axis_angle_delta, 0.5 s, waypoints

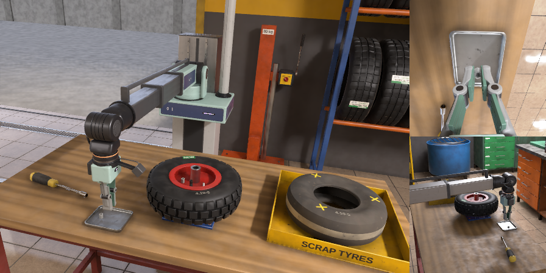R 951 29 61, 0 0 -100, 100 6 0, 9. Base. Camera 1614 427 586, -90 -19 -39, -23 97 5

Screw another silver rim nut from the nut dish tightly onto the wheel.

position: -4.1 5.6 12.2; rotation: 0.00 0.00 1.00 29.7; gripper: 0.0
base: 0.0 0.0 0.0
